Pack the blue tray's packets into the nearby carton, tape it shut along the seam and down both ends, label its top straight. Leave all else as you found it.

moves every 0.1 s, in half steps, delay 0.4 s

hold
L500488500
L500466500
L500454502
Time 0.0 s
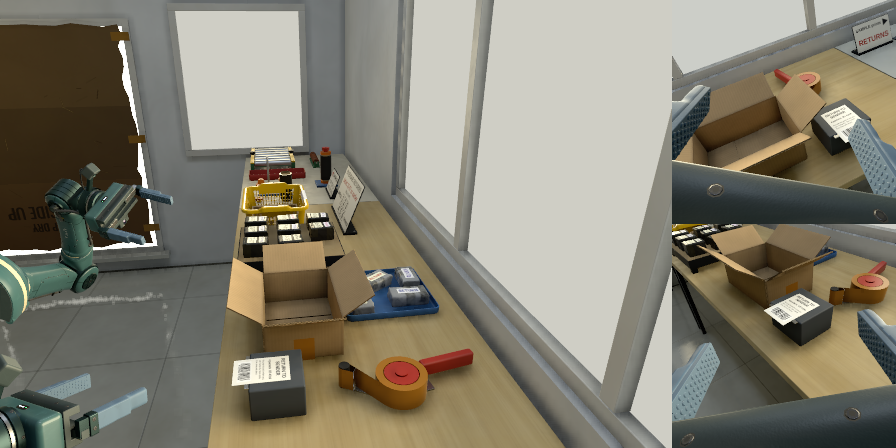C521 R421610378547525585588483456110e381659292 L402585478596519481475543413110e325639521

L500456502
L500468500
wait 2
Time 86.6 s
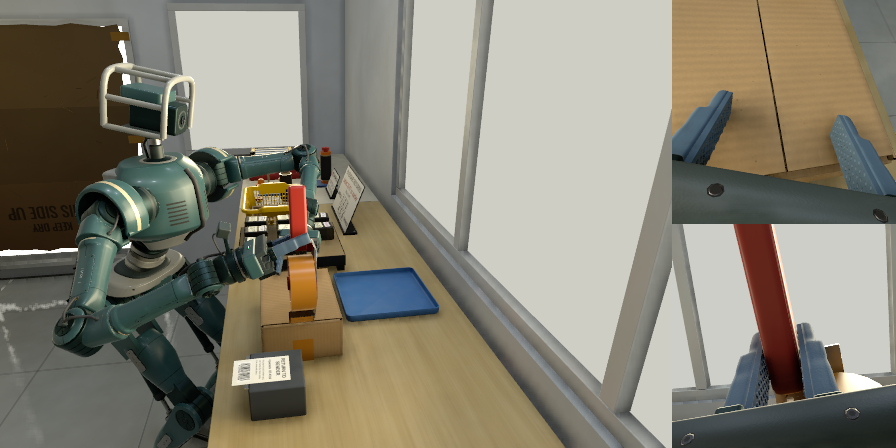C521 R484588461592466518516490402022e365638451 L468642526487559420401499515079e471591642

L498534508
L500534498
hold
hold
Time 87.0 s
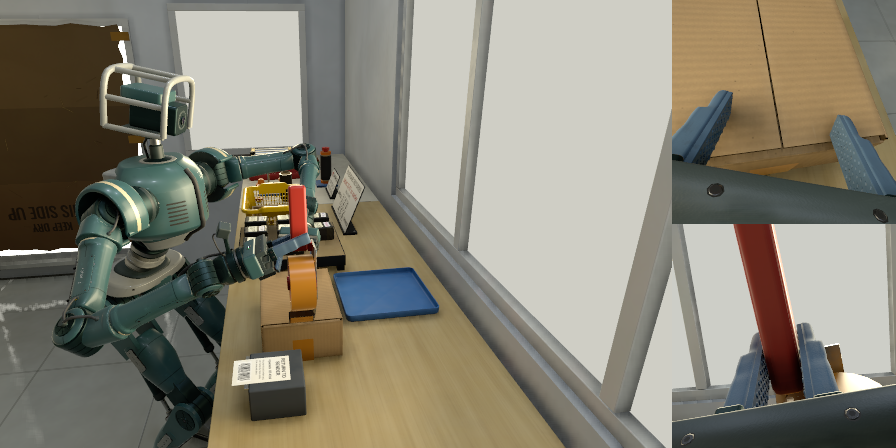C521 R484588461592466518516490402022e365638451 L467642530487559420401499515079e470592646

hold
R502522502 L500526504
R502546504 L500520504
R502558504
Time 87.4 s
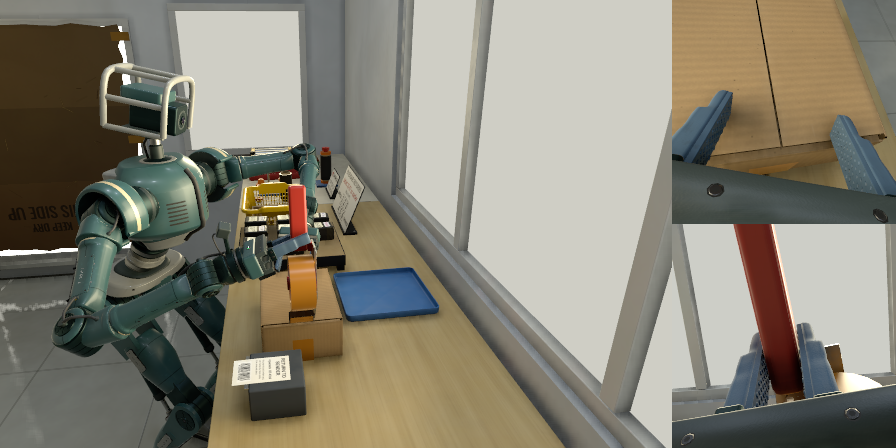C521 R484588461592466518516490402022e365638451 L467642529487558420401499515079e470592646

R500552504
R500544508
R501534514
R499520518
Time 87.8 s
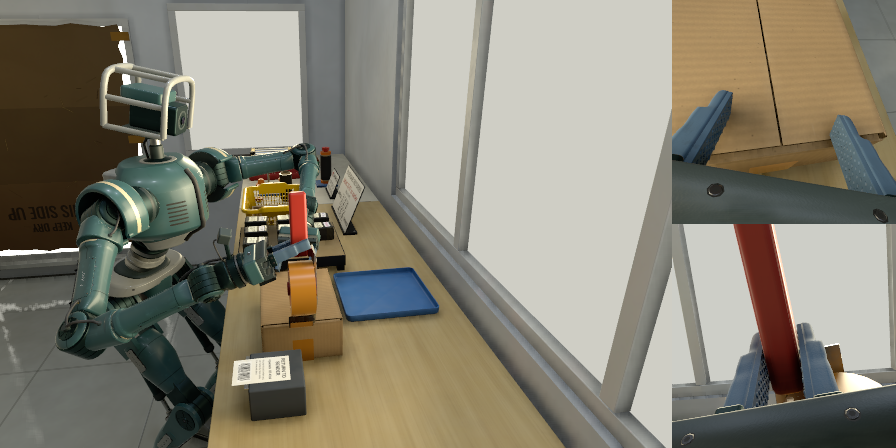C521 R484595462592466518516490402022e365646457 L468642530487559421401499515079e470591645

R499510520
R501504512
R500502506
hold
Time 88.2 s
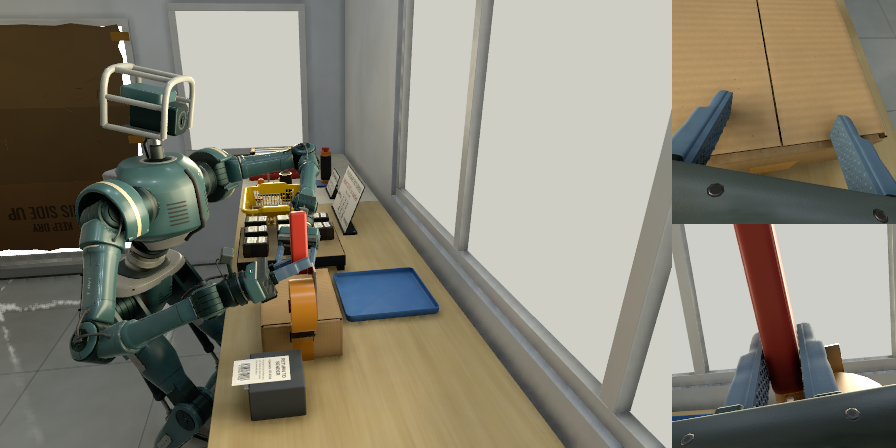C521 R484604464592466518516490402022e365653462 L467642530487560421401499515079e470591645

hold
R504502496
R504508492 L500518504
R504516492
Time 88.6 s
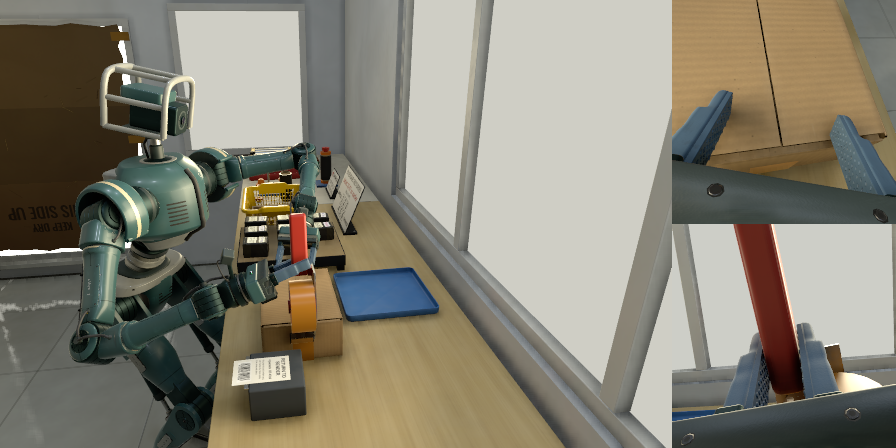C521 R483605466592466519515488402022e364653463 L467642529487560421401499515079e470591645

R502522494 L500518502
R502522500
R500518502
R500510508
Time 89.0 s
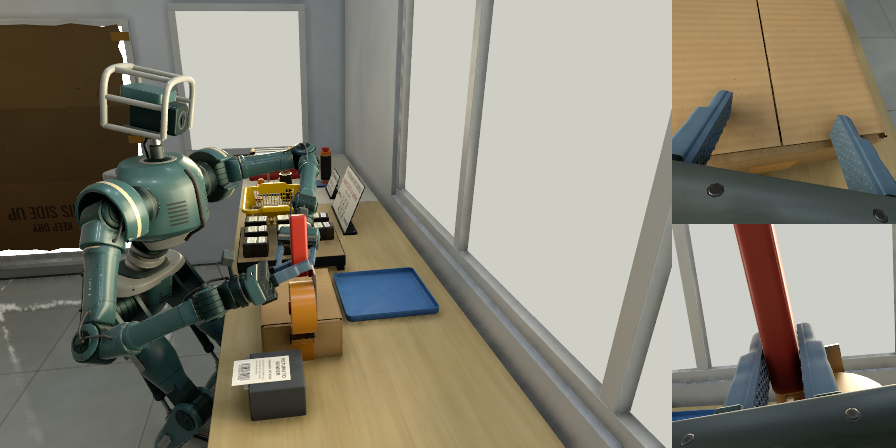C521 R484606465592466519516490402022e365655465 L468642530487560421401499515079e470591645

R501502510
R500498508
hold
hold
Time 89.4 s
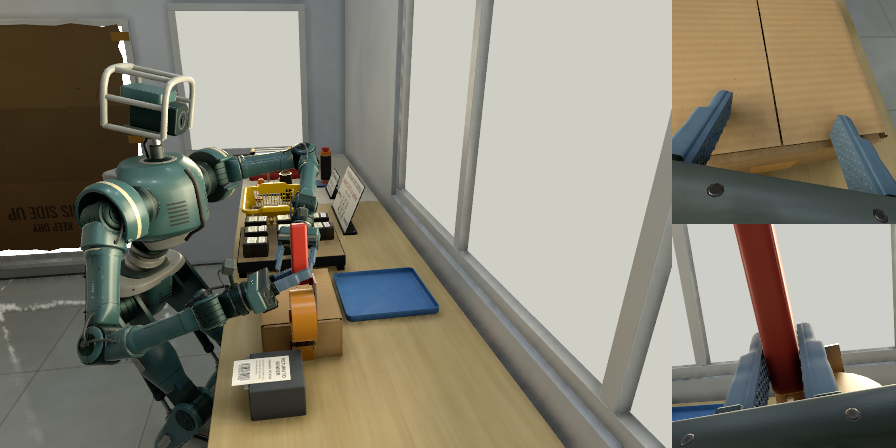C521 R483611465592466518516490402022e365658468 L468642530487560421401499515079e470591645

hold
Re496494494
Re491486482
Re489480477
R502500502e489480475
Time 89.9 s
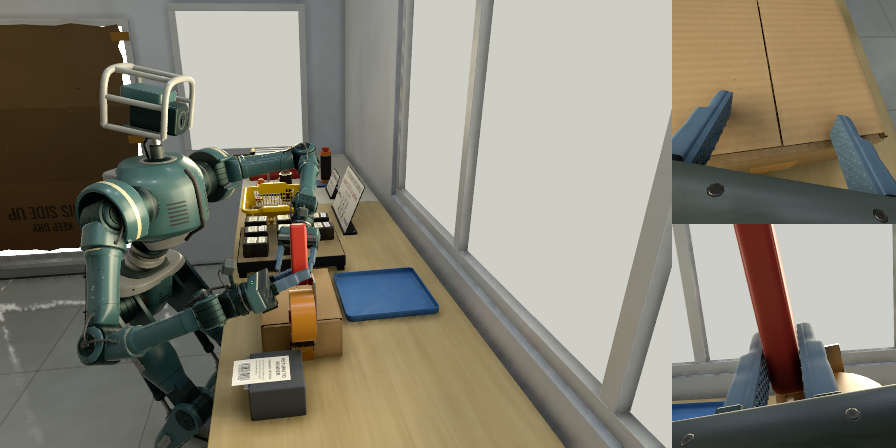C521 R483610466592466519515488402022e365658468 L468642530487560421401499515079e470591645

Re491482480
hold
hold
hold
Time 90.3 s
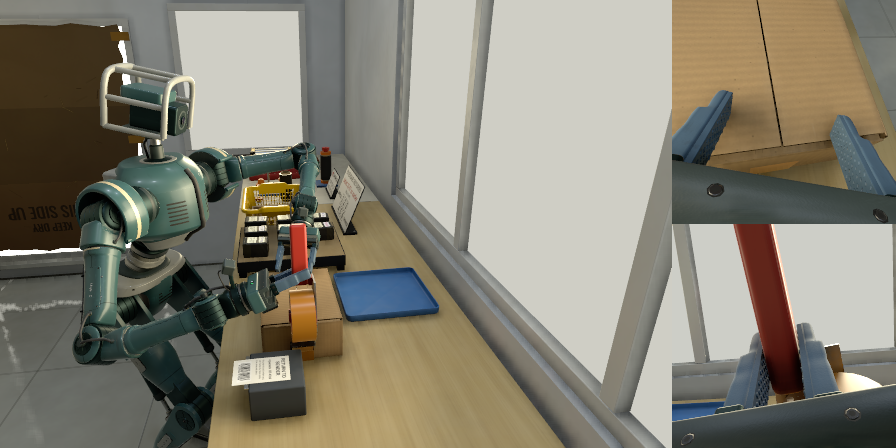C521 R483610466592466519515488402022e363655464 L468642529487560421401499515079e470591645

R501500510
R499498516 L500520504
R499484514
R501470510
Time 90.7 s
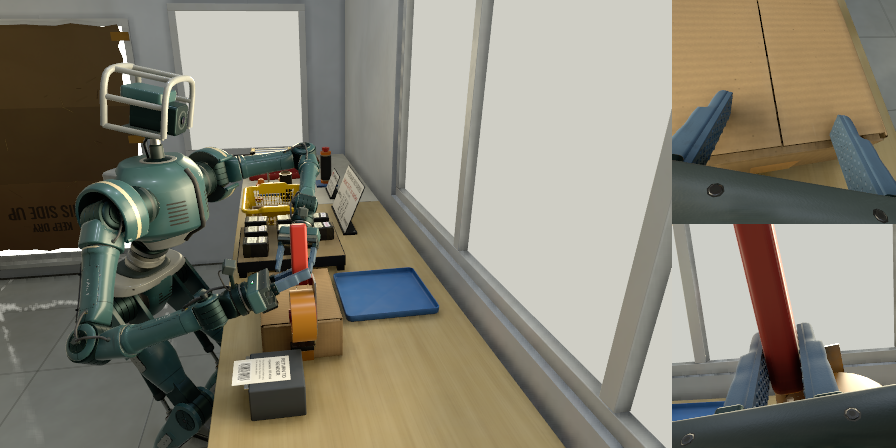C521 R483610466592466519515488402022e362653463 L468642530487560421401499515079e470591645

R500460508
R500458508
R500458506
R500458506
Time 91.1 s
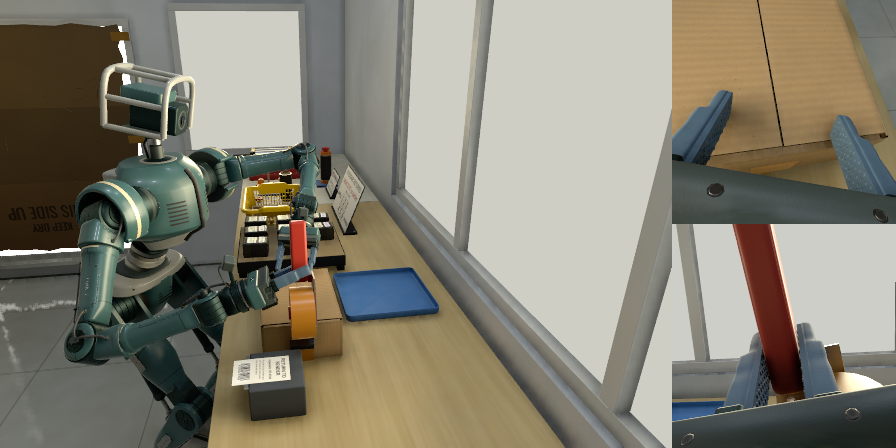C521 R483607468592466519515485402022e362651460 L468642530487560421401499515079e470591645

R500458508
R500460508
R499472514506498500500
R499486518498500498500
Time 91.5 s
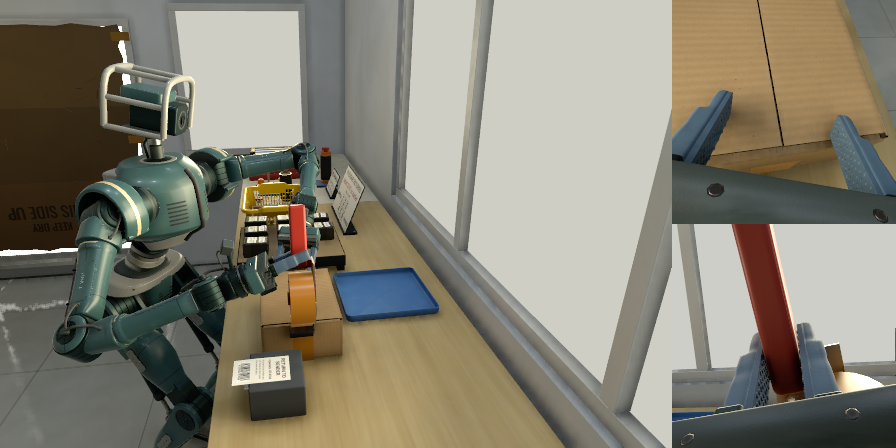C521 R483599468592466519515485402022e362642453 L468642530487560421401499515079e470591645

R499502516
R499512514494500500500
hold
R502504502
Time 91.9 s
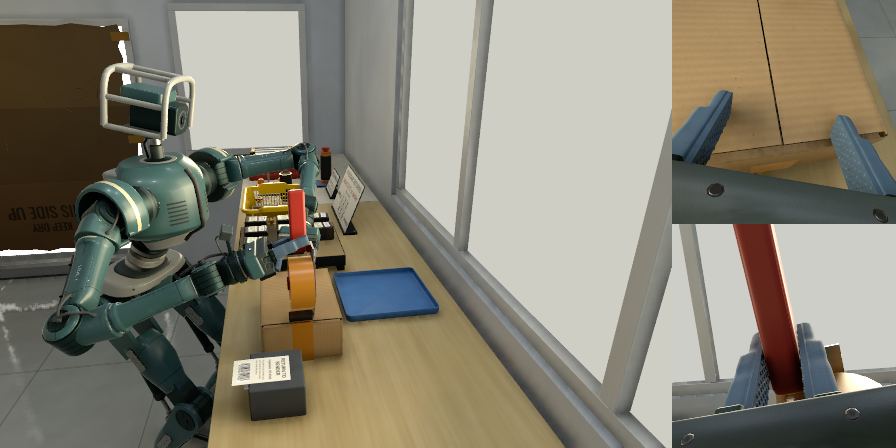C521 R483593471592466519516488402022e362635449 L468642530487560421401499515079e470591646

hold
hold
R499506514494500498500
R496510532490500499500
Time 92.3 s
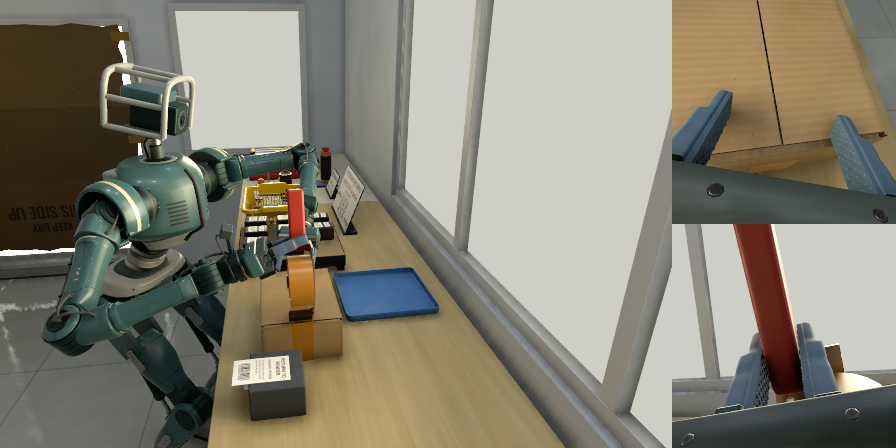C521 R482594473592466520516486402022e361635450 L468642530487560421401499515079e470591645

R495512546486500499500
R495512554484500499500 L502516502
R495514558484498499500 L508500502
R493514558484498499500 L520484501
R493516558486498499500e508488496 L546476498
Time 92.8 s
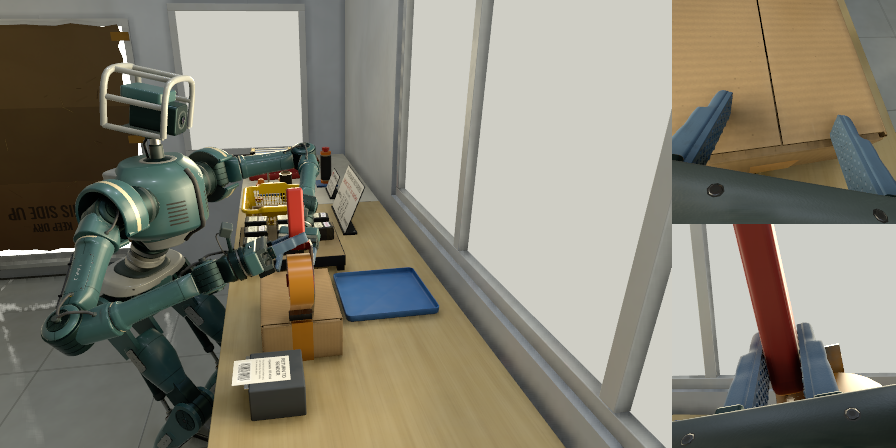C521 R481594477592466521515480403022e361634449 L467642530487560421401499515079e470591645

R491516561488500499500e512492497 L568482494
R493516558488500501500 L580496494
R493518556488498501500 L582500492
R491518557490498501500 L574504494
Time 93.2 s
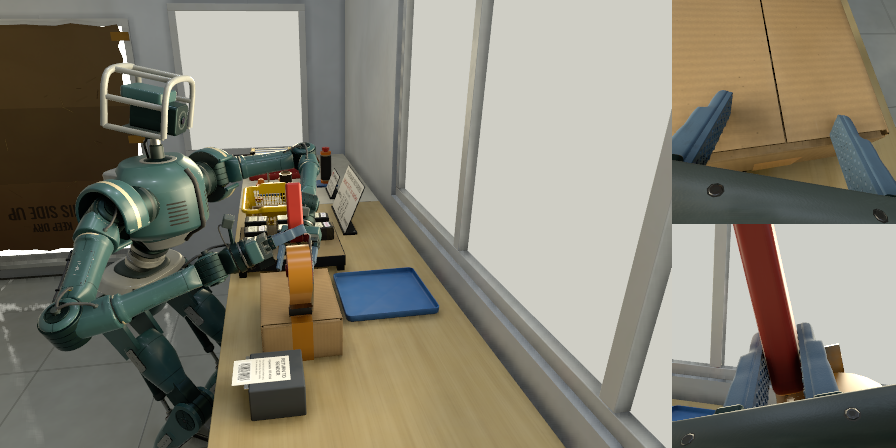C521 R480595489591467526515466407022e363629447 L470640530487561422401499516079e470591645

R491518559492498500500 L562508495
R491518559492498500500 L540516496
R491518559492500500500 L518524497
R491518559492500500500 L506528500
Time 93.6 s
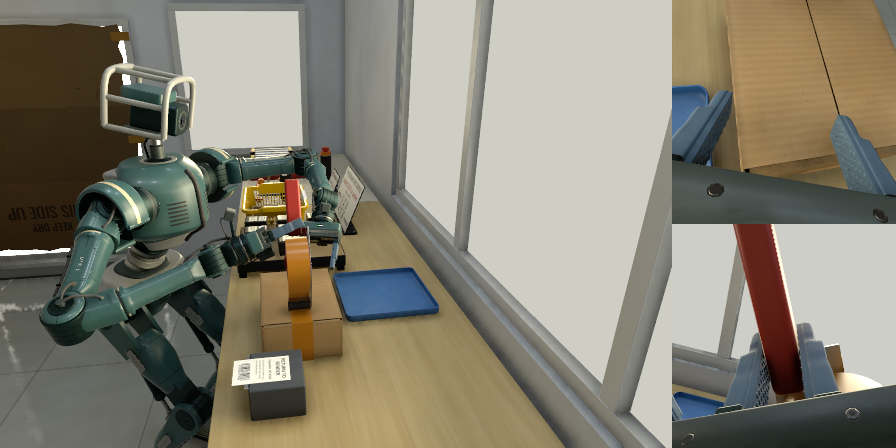C521 R478596501590469530514454412022e366625446 L487639529487561422401500516079e471597642

R493518556492498500500 L502528500
R493518556492498500500 L500528502
R493518556492500500500
R493518556494500500500
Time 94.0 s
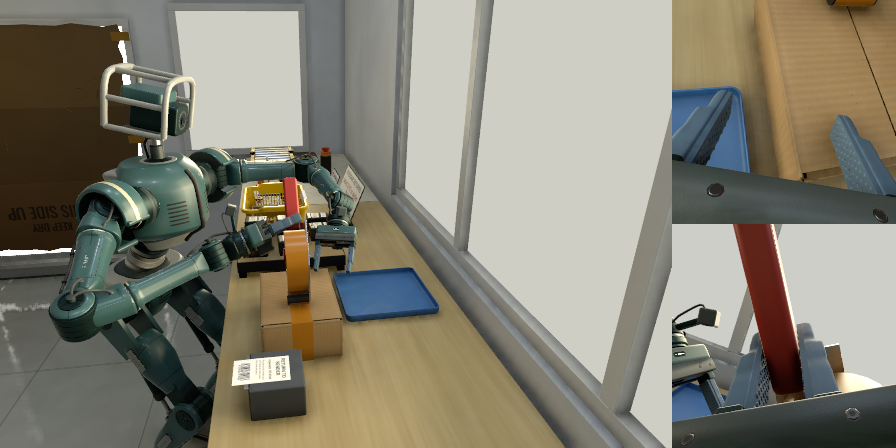C521 R476598513590471533512445418022e371623446 L494642528487561422401500516079e472601639

R493518556494498500500 L500528502
R495518554494498500500
R495518554494500500500
R493520556494500500500
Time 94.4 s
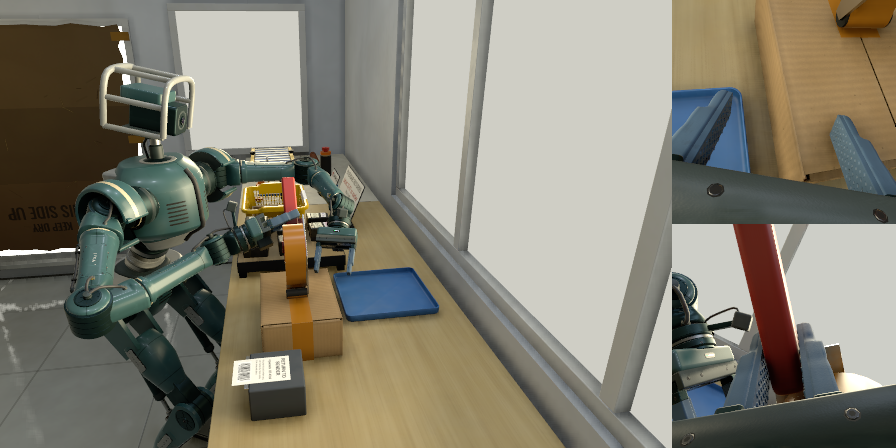C521 R474600525589473536511436424022e378623448 L494642528487559421401499515079e472602639

R493518556496498500500
R493518554496498502500
R495518554496500502500
R493520556496500500500
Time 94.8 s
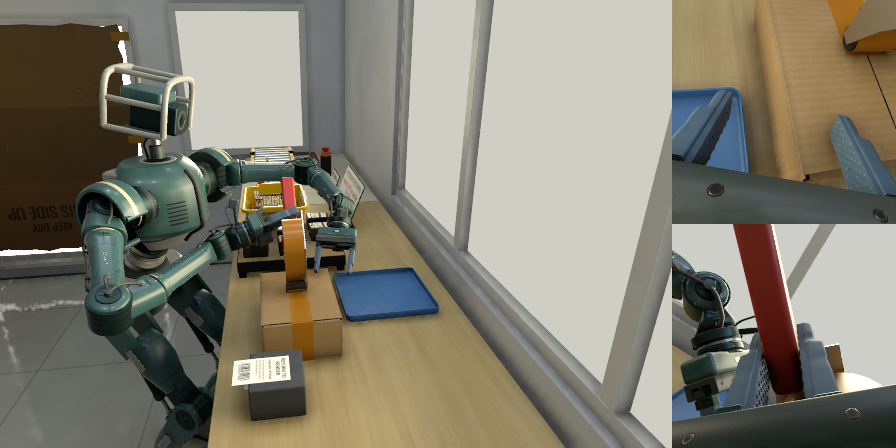C521 R472603537589475538510429430022e387624452 L494642528487559420401498515079e472602639

R493520554498500500500
R495520552498500502500
R495520552496500502500
R495520550496498502500
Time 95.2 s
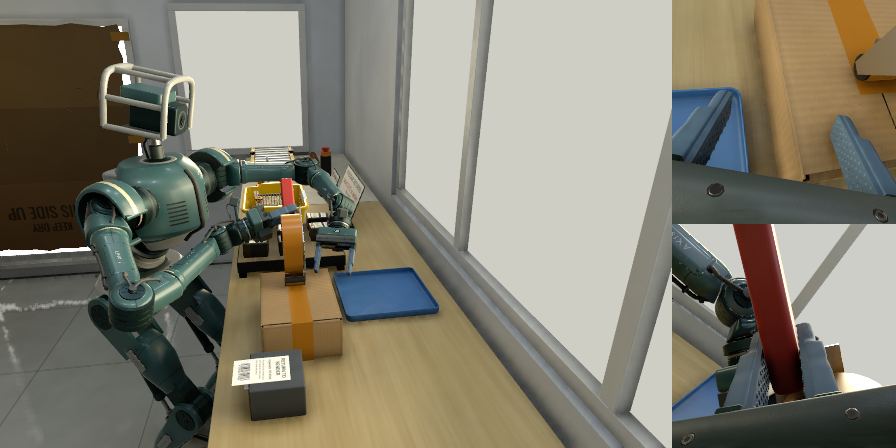C521 R470606549589478541510423437022e396626458 L494642528487559420401498515079e472602639

R496518544498498502500
R497512526
R501508510506500502500
hold
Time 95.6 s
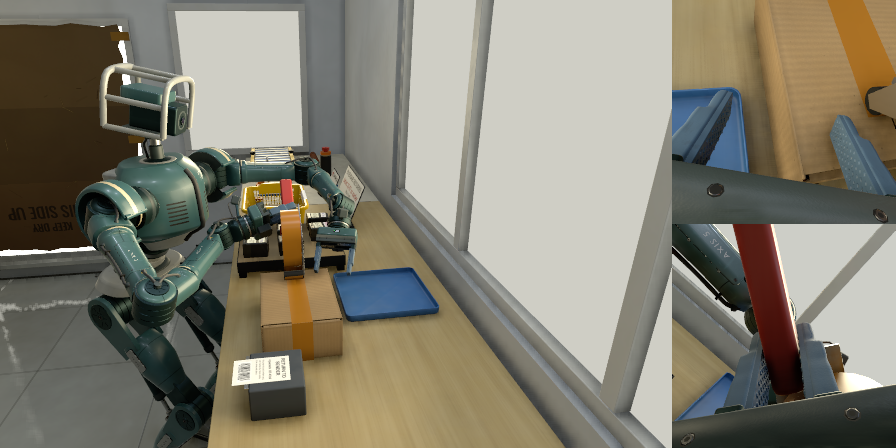C521 R468609561588480542508418444022e404627465 L494642528487559420401498515079e472602639

hold
R501504512 L500530502
R497504526 L500532502
R496506534
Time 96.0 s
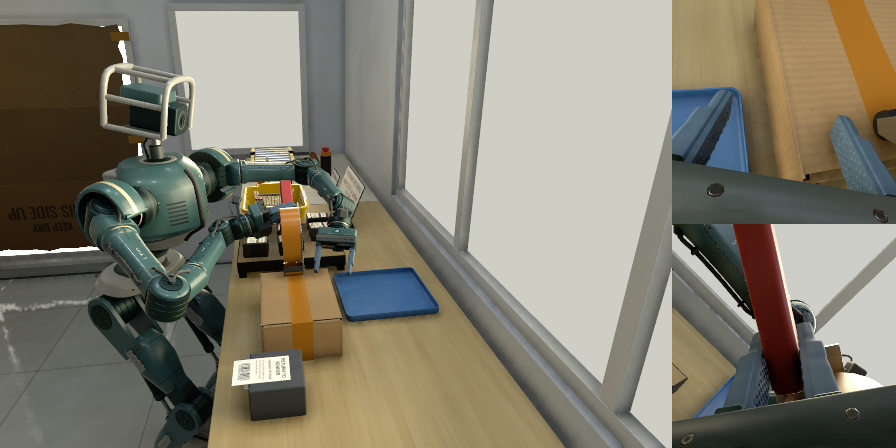C521 R467610565588481543508416447022e406627468 L494642528487559420401498515079e472602639

R496506538 L502532504
R496508540
R496512538
R499512522
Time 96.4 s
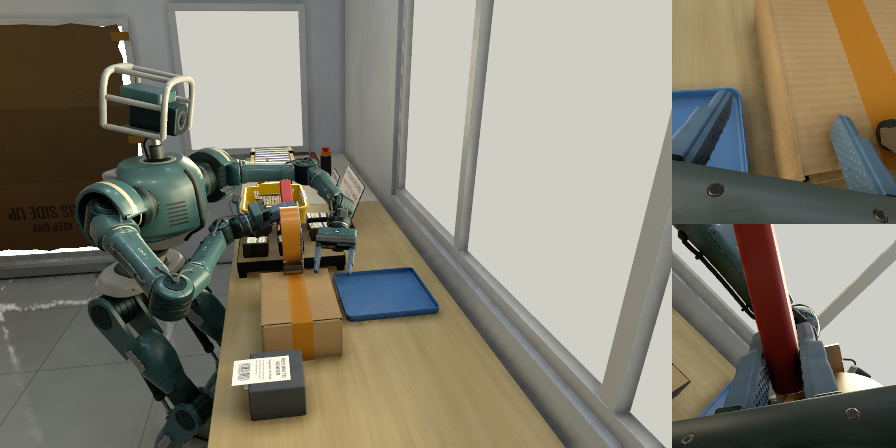C521 R467610569588481543508416447022e410629472 L494642528487559420401498515079e472602639

R502514504
R503512488
R505508478
R507504476
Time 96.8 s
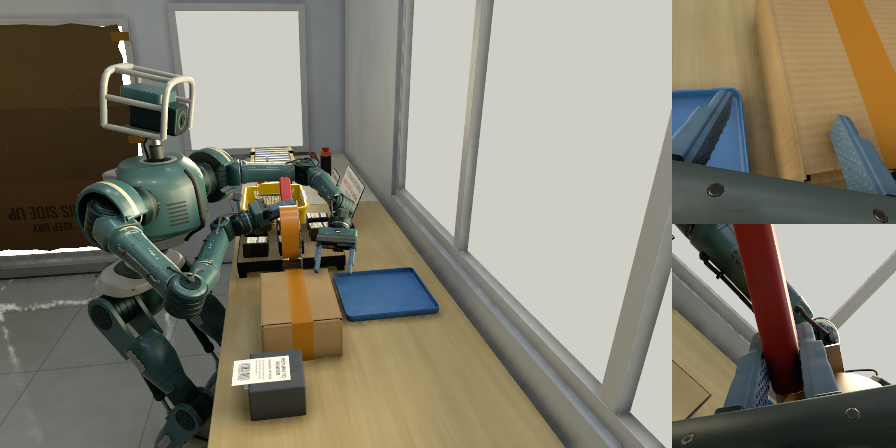C521 R465612577588481542509418443022e413633480 L494642528486559420401498515079e472602639

R505502482
R505502486
hold
hold
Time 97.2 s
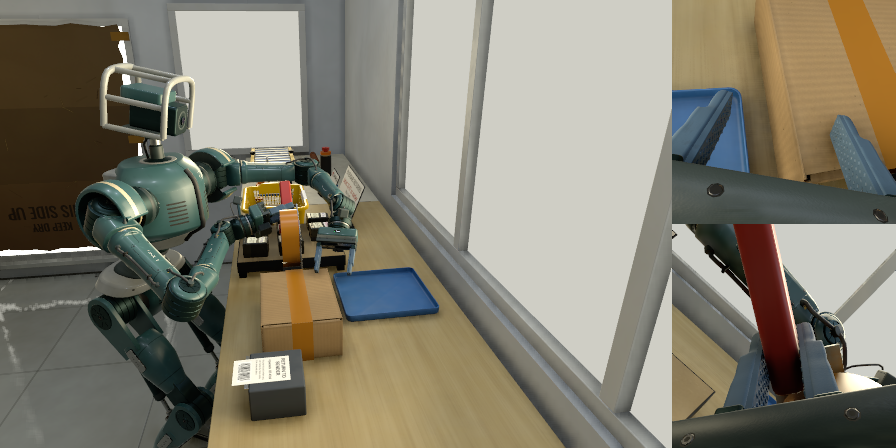C521 R466615575588480543510418443022e410634476 L494642528486559420401498515079e472602639

hold
R506516494
R506530496
R506538496
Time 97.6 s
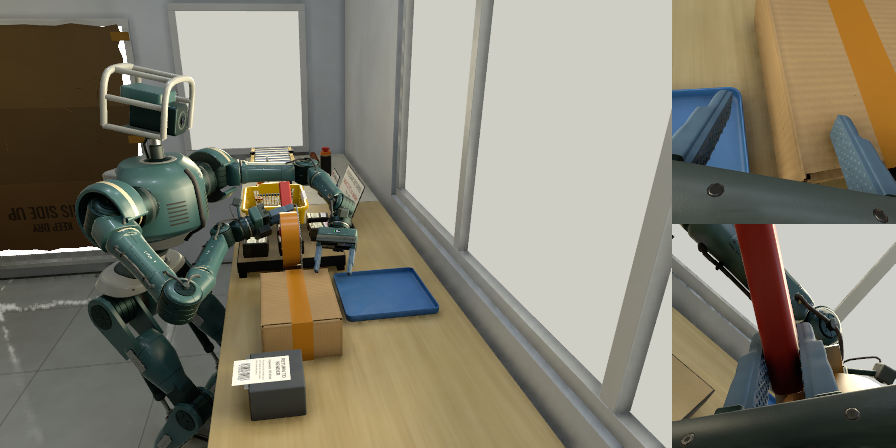C521 R466615573588480543510420441022e409634476 L494642528486559420401498515079e472602639

R506540494
R507528486498502500500
R507510478504502502500
R508492470510500501500
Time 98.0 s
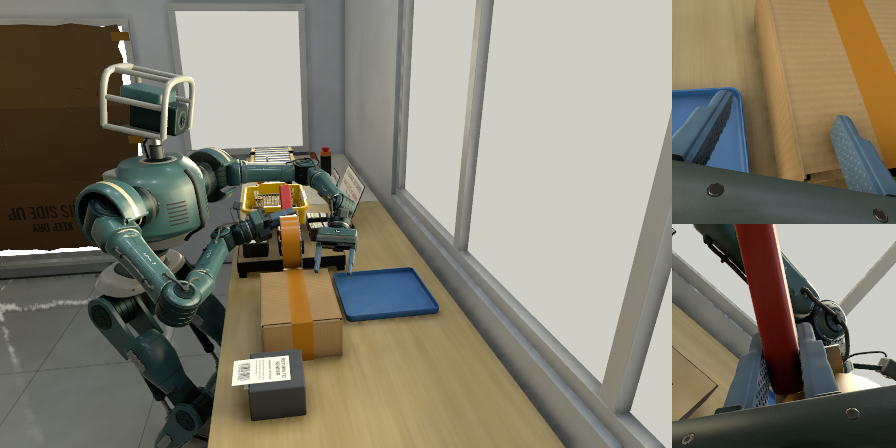C521 R466619574588480543510420441022e408637476 L494642528486559420401498515079e472602639

R510482465512500501500
R510478463514502501500
R508476464514502501500
R508478466512500501500
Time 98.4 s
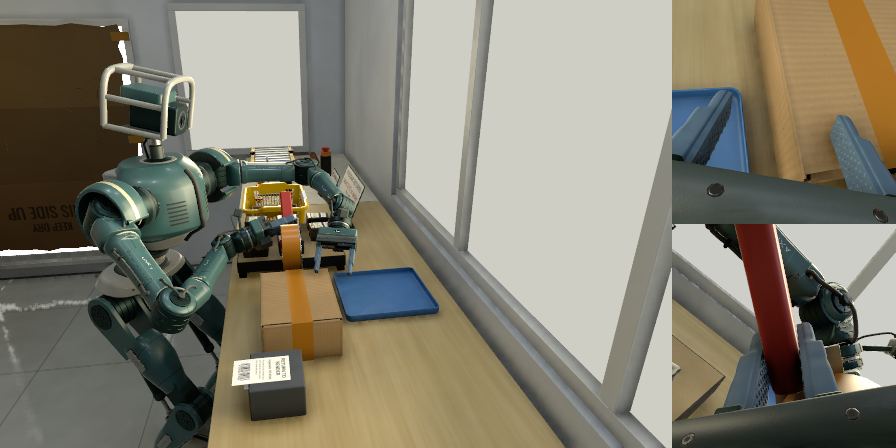C521 R467622570589478541511425435022e404640474 L494642528486559420401498515079e472602639

R508482470510502501500
R507488480502502500500
hold
hold
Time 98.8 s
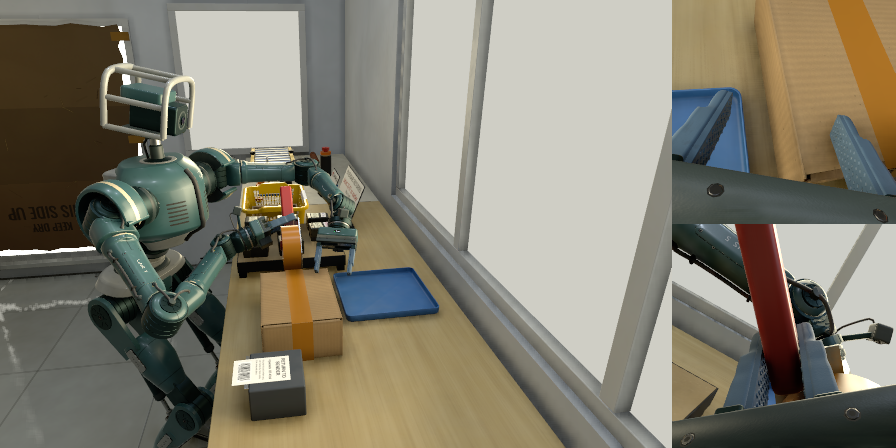C521 R468617564589474537513437423022e400641471 L494642528486559420401498515079e472602639

hold
R501488510494502498500
R499474524496502500500 L500528502
R498454528502498500500 L504510506
R499434518504498500500e537470518 L508488508
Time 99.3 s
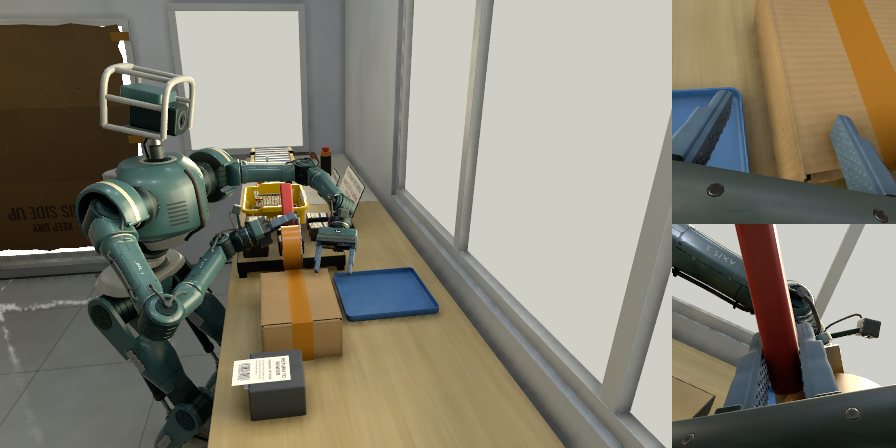C521 R468616562589473535513441420022e399642471 L495642528486559420401498515079e472602639

R500416504504500500500e541454510 L514454507
R500404496504500500500e538446506 L517420509e498452504
R500406494504500500500e534444502 L519412511
R500410492504500500500e528446502 L519418509502500498500
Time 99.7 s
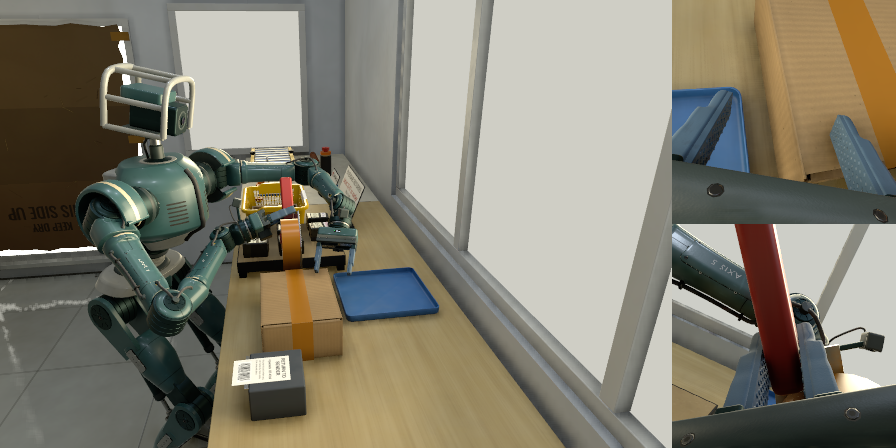C521 R468609566590473535513442420022e406638475 L495642529486560421401498516079e472601639

R502426494504500500500e522452503 L514434507
R502446496e516462501 L508450506
R500472498e508480502 L504474504
Re502494500
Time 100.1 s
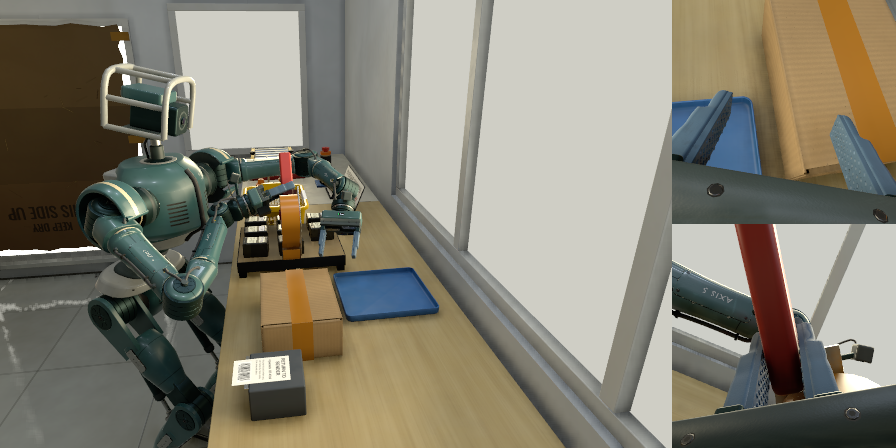C521 R468589566590472534514445418022e414627476 L499626531487561422401500516079e471592640

hold
hold
hold
R500500500500500500500
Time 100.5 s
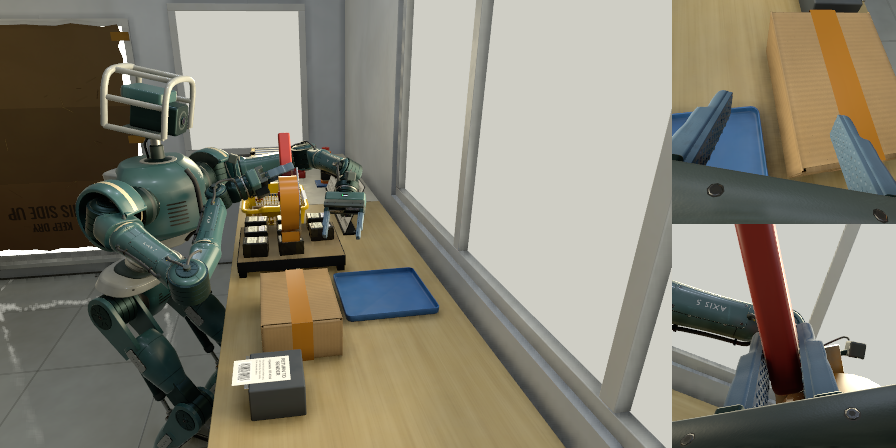C521 R468579565590471533514446417022e416622477 L500617532487562422401500516079e471589640

R502500500 L500502500
hold
hold
hold
B500499501
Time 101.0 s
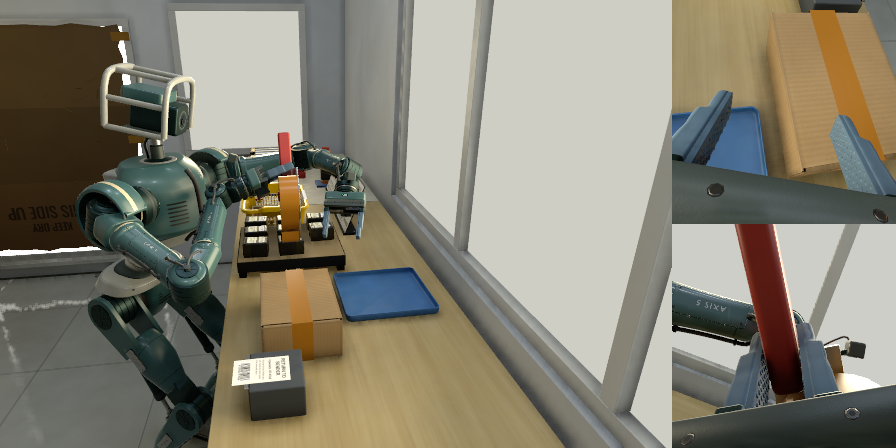C521 R468580565590471533514447416022e416622477 L500617532487562422401500516079e471589640

B501496505
B503491512
B506486519
B508481525
B509476530
B510473534
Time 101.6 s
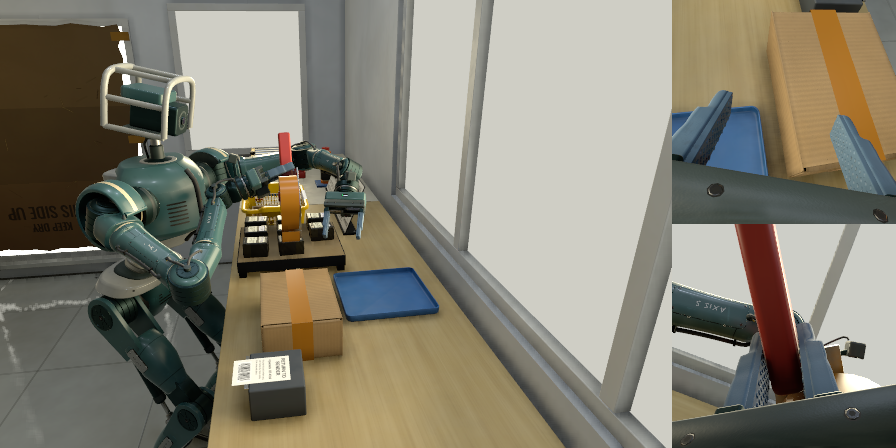C521 R468580565590471534515447416022e417622476 L500617532488562422401500515079e470589640

B511470538
R500500500 B513467542
B514465545
B515464547
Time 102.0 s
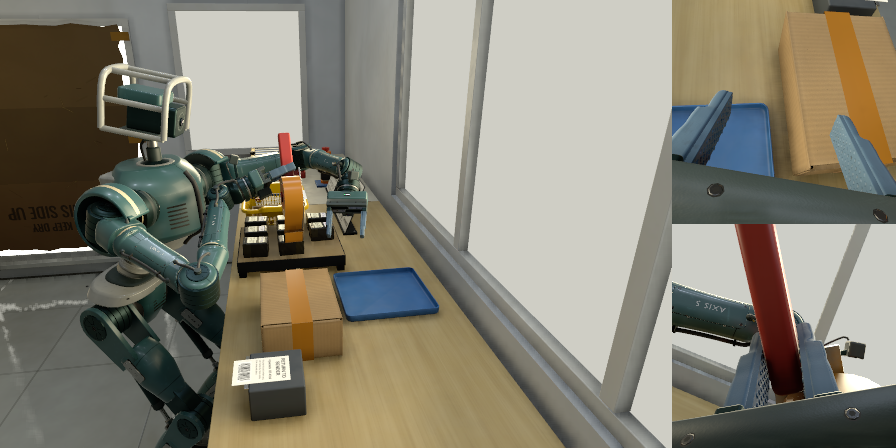C521 R469580564587471541521447418022e426622470 L504617534495562421400500507079e464589638

B515464548
B514464547
B514465545
B513466544
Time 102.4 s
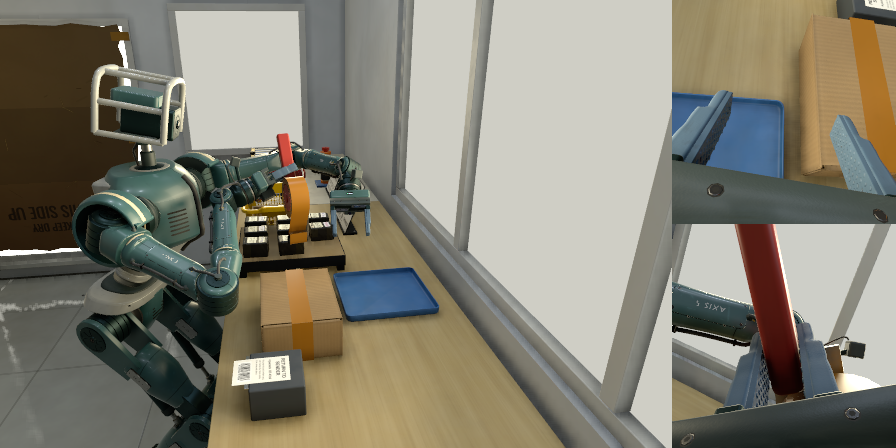C521 R470580562581471552532447421022e440622464 L509617536505562421400500494079e455589635

B513468542
B512470538
B510473534
B508478529
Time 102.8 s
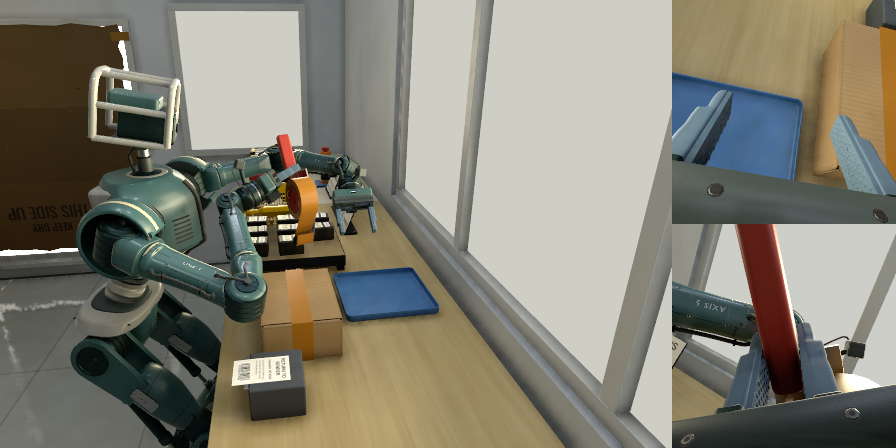C521 R472580560572471563542447427022e456622459 L513617541516562423402500480079e447589631

B507482524
B505486518
B503491512
hold
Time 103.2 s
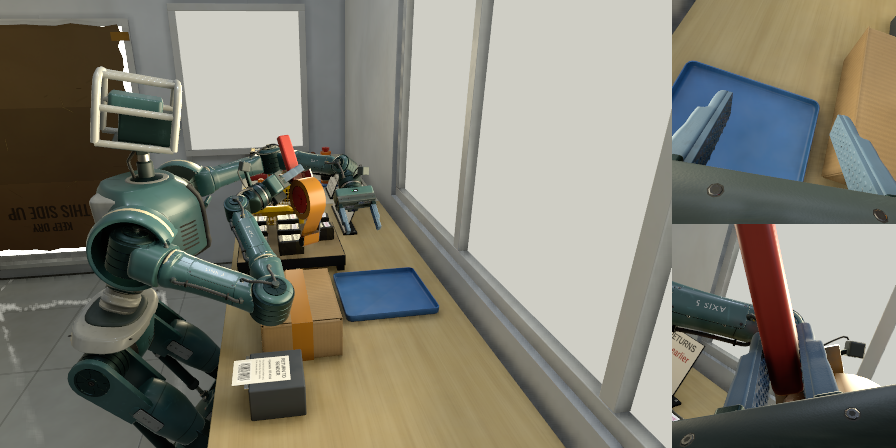C521 R473580559565471570551447432022e468622457 L517618544524562425405500469079e441589627

hold
hold
hold
hold
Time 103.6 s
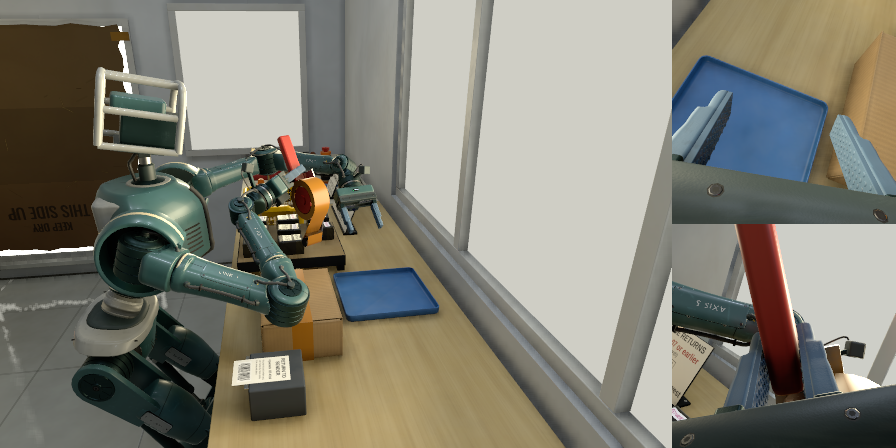C521 R474580559561471574554447434022e472622456 L518617546528562426406500465079e439589625

R523508473496504508500
R547518445495510518500
R562524425493512526500
R568526418492514529500
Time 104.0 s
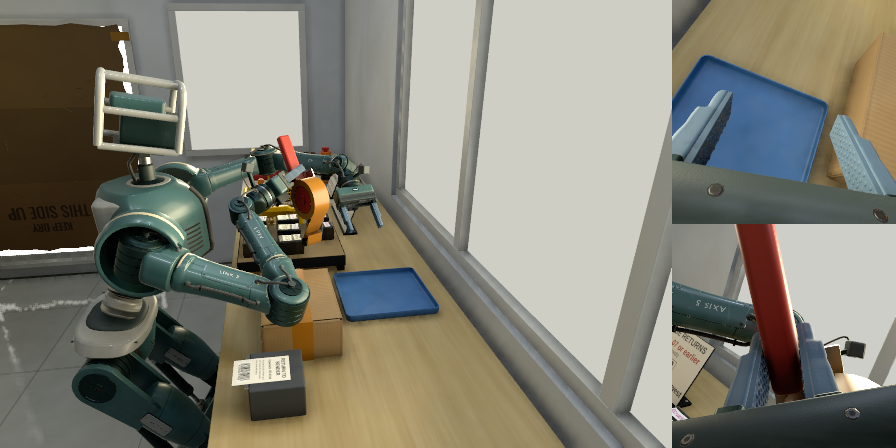C521 R474580559562471573554447434022e472622456 L518618546528562426406500465079e439589625

R570528416492514529500
R571528414492514530500
R569528414492516530500
R569528414492516529500e468480428
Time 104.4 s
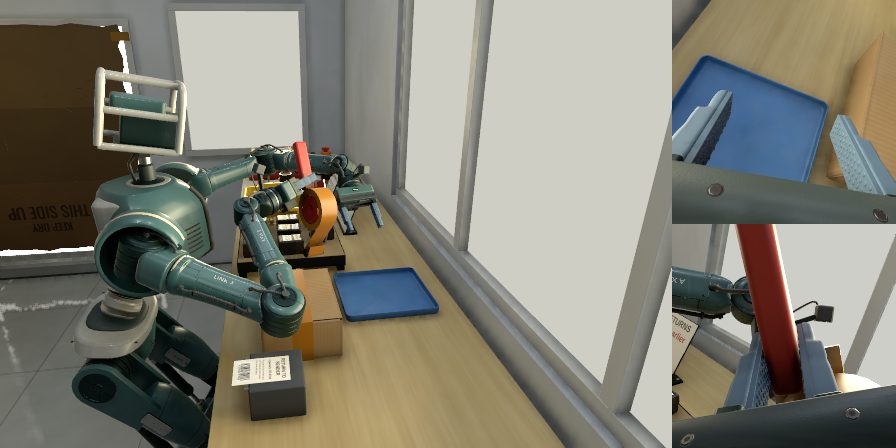C521 R486585544571487569557455432022e470621441 L518617546528562426406500465079e439589625

R569528414492514530500e464482434
R567530414490514531500e465476440
R567528414490514531500
R567530414492516530500
